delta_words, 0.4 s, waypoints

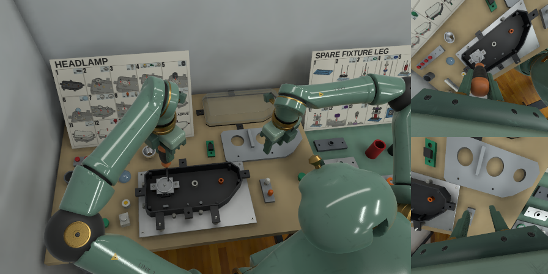R 238 773 514, 0 100 1, 80 0 60, 44. L -78 676 420, -1 100 -1, 75 0 -67, 29. Base. Camera 902, 3 82 57, 100 -4 0

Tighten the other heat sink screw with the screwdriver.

R right 0 L left 10 up 3 near 1 ccw 50 close 29 B500500500
